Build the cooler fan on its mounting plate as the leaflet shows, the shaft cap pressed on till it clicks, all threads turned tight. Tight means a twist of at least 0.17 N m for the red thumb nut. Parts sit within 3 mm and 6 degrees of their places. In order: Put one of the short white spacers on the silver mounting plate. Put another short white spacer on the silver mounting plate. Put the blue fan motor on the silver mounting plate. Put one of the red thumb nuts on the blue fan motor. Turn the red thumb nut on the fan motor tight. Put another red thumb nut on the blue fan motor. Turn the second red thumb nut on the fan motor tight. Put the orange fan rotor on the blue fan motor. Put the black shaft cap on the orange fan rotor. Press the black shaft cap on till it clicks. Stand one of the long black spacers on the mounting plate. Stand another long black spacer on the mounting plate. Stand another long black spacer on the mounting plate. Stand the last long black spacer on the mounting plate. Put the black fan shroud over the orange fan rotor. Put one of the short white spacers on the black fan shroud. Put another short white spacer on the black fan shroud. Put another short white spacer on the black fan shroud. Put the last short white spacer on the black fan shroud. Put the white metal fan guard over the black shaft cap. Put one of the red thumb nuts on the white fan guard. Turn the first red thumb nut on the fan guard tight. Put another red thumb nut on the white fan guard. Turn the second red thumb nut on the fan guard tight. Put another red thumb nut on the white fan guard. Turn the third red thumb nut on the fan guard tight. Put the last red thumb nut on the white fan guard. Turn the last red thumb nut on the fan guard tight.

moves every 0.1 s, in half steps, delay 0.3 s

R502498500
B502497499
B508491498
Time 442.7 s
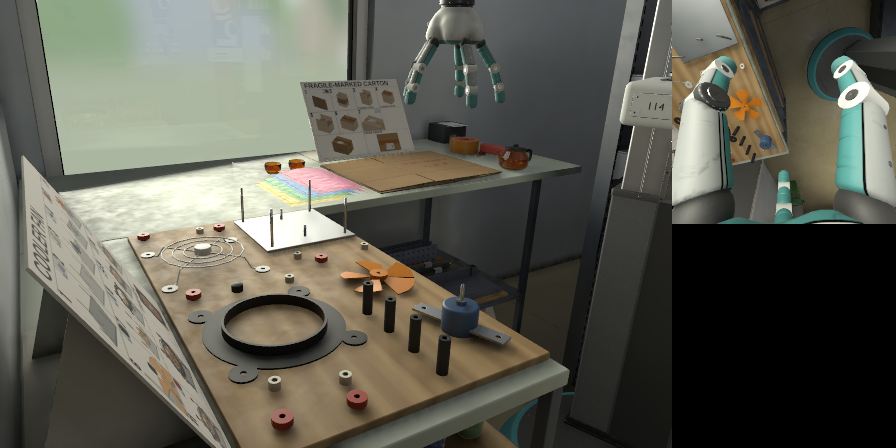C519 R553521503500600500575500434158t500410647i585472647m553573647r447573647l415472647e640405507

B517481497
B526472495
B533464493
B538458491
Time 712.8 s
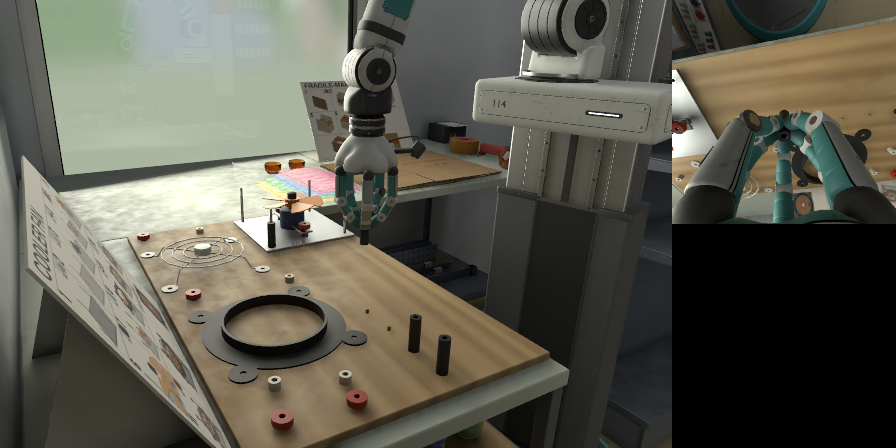C519 R513571479500600499444499417010t500486646i514495646m508511646r493510646l488496646e555415495

R485472607
R485474605i488503494r509492493l511502494
R484478599
R488486587
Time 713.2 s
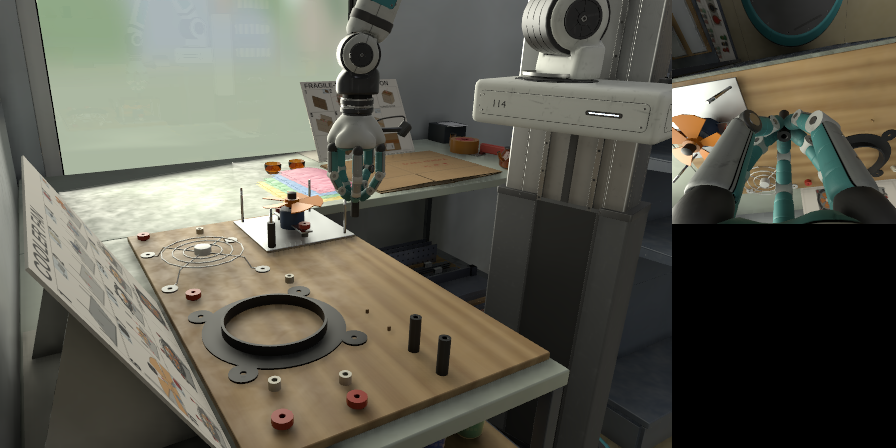C519 R509565502500600499444499417010t500486646i514495646m508510646r493510646l488496646e557412508

R493496558
R495508530
R498514510
R500512502502500500500
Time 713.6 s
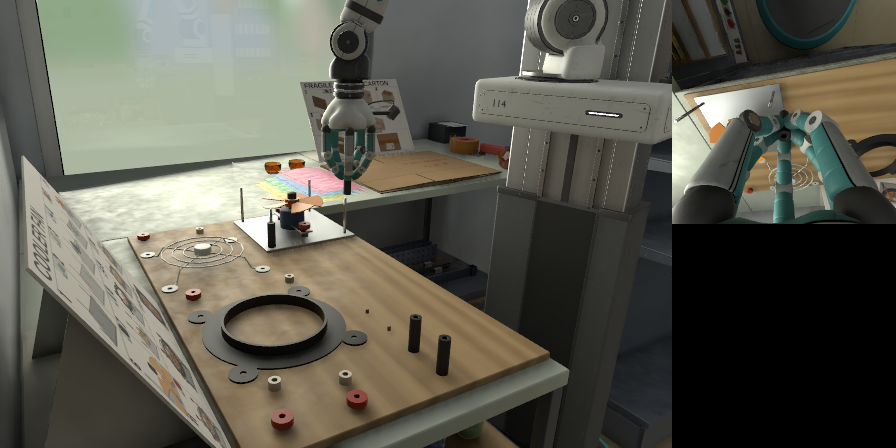C519 R506562520500600499444499417010t500486646i513495646m508510646r493510646l488496646e559412515

R502506500
R502502500
hold
hold
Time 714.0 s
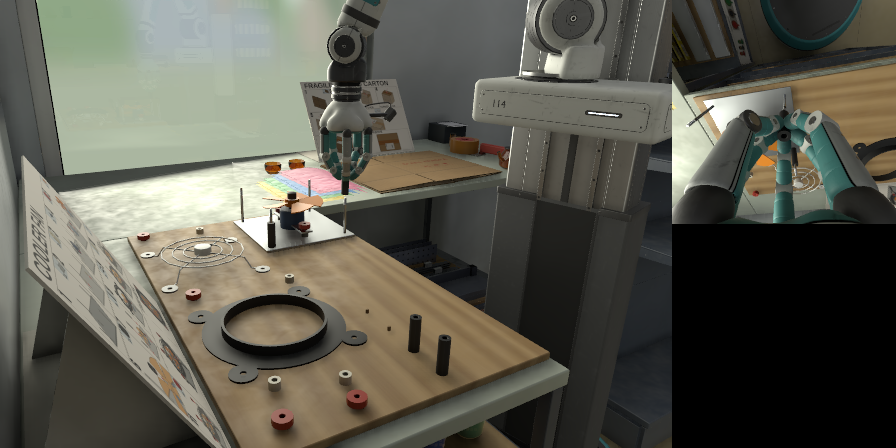C519 R506564524500600500444500417010t500486646i513495646m508510646r493510646l488496646e556413517

hold
Ri488505493m493492494r507492494l510501494
R502500498
R503500496
hold
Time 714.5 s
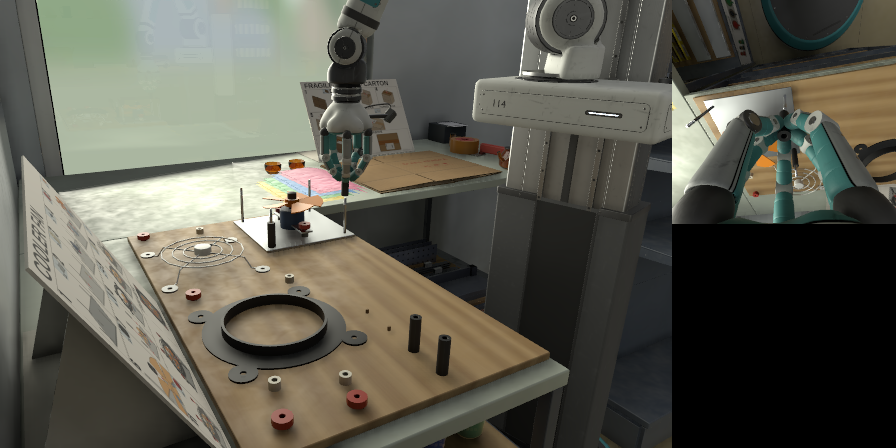C519 R506564524500600500444500417010t500486646i513495646m508510646r493510646l488496646e556413517

hold
hold
R502504500
R502508500500500498500
R500510500
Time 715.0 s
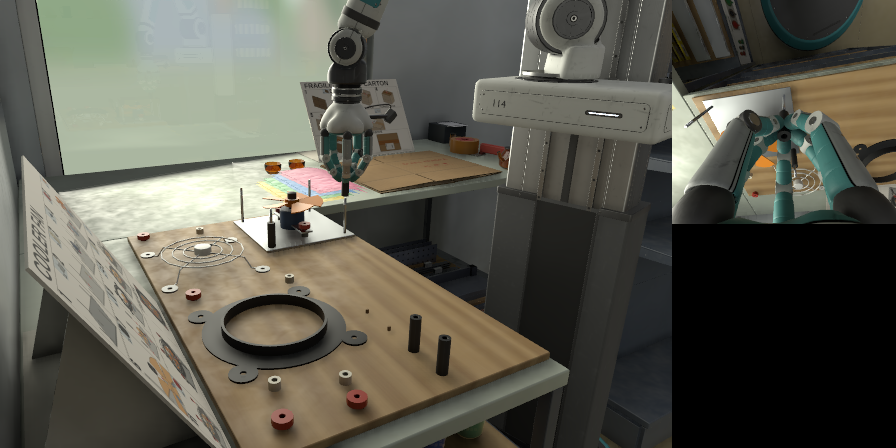C519 R506564524500600500444500417010t500486646i514495646m508511646r493510646l488496646e556413517

R500508500498500498500
hold
R502502500
hold
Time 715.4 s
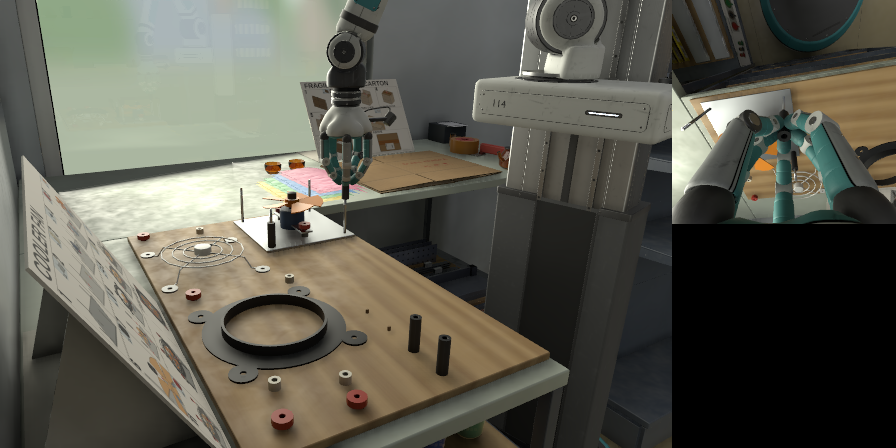C519 R506567524501600500444501417010t500486646i513495646m508511646r493510646l488496646e554415517

hold
R502508500t501508495i487503492r508492494l510501495
R502520500
R500532500
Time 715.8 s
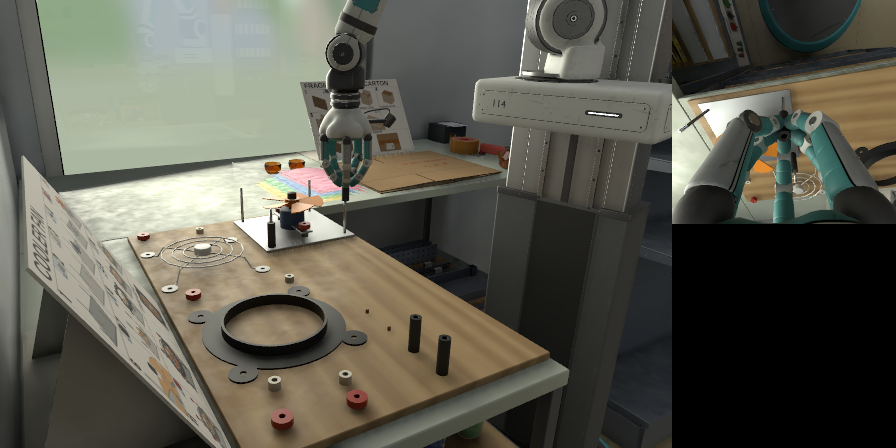C519 R506567524502600500444501417010t500486646i513495646m508511646r493510646l488496646e553415517

R500542500
R502548500
R502548500
R502544500
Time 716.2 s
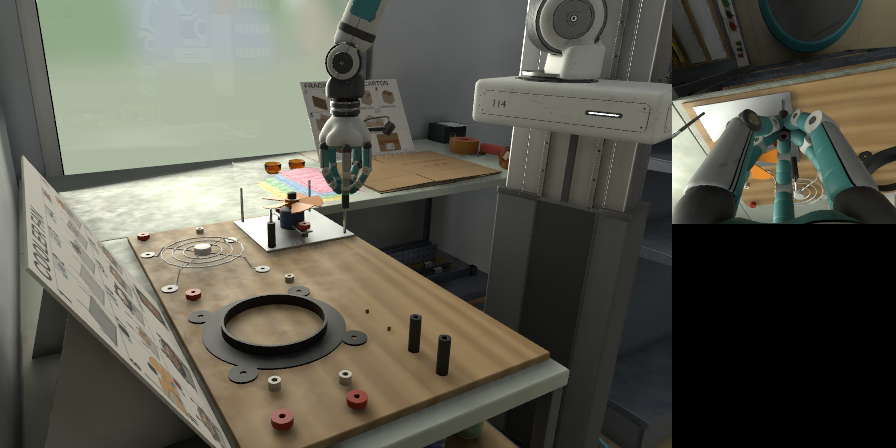C519 R506574524502600500444501417010t500487646i513495646m508510646r493510646l488495646e548419518

R502538498
R502526498
R502516500t500506497i491503495m495494496r506494495l508501496
Rt500502499i497501499m498498499r502498499l503500499
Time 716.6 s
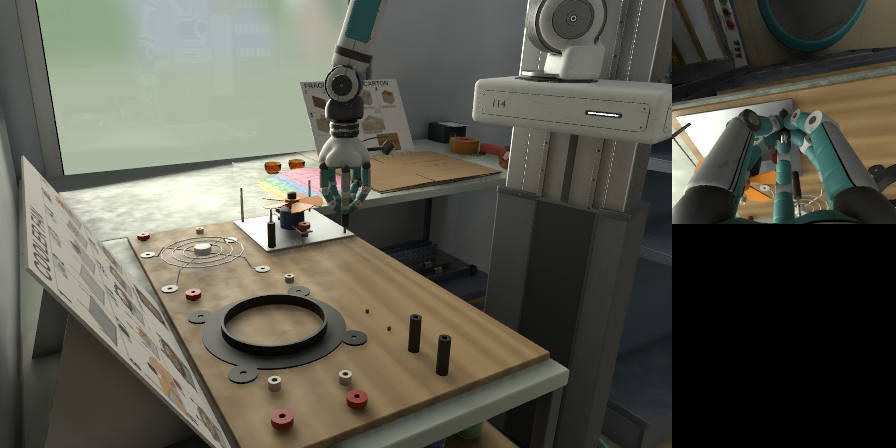C519 R506583524502600500444501417010t500486646i513495646m508510646r493510646l488495646e542424519

Rt500499500i501500500m500501500r500501500l499500500
Rm500501500
Rm500501500r500501500
Rt500499500i501500500m501501500r500501500l499499500
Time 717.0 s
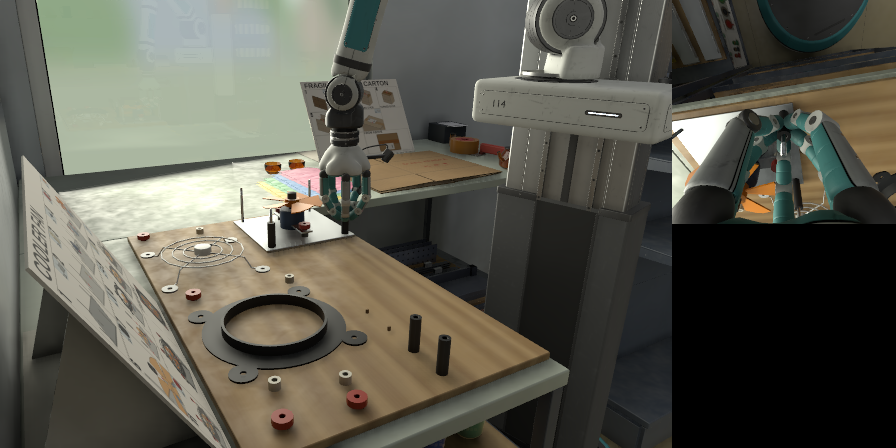C519 R506586524502600500444501417011t500486646i514495647m508511646r492510647l487495646e539427519

Rt500497500i503499500m502502500r498503500l497499500
Rt500493500i506498500m504505500r495507500l493498500
Ri505499500r496506500l494498500
Rt500497500
Rm501502500
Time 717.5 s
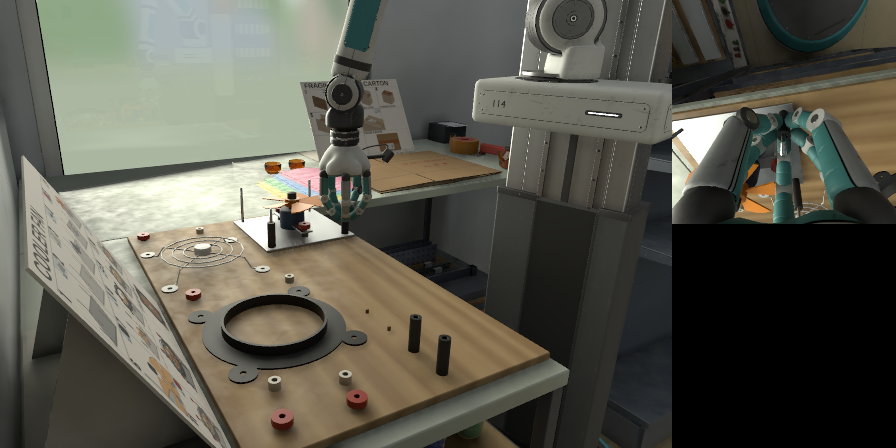C519 R506586524502600500444501417017t500483646i516494646m510513646r491513647l484495646e539427519

Rt500500501
hold
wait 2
R502488500
R502474498
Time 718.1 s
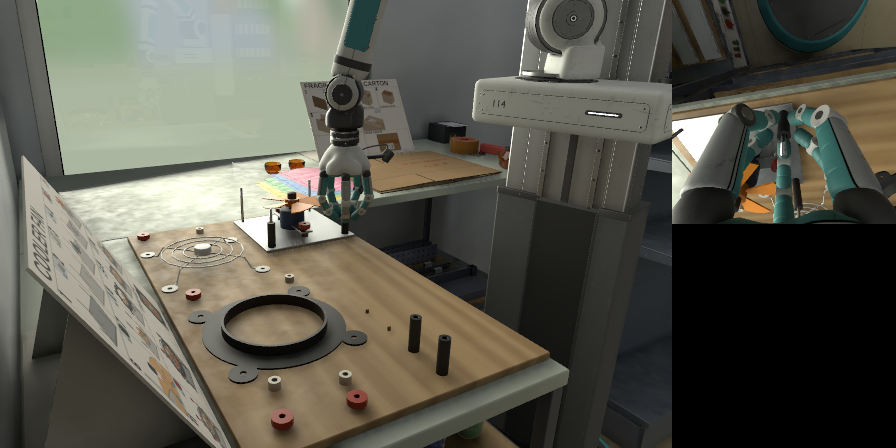C519 R506586524502600500444501417027t500478647i520493647m512517646r487518647l479493646e539427519

R502452498
R503434492
R506420477500504500500
R511420455500508500500
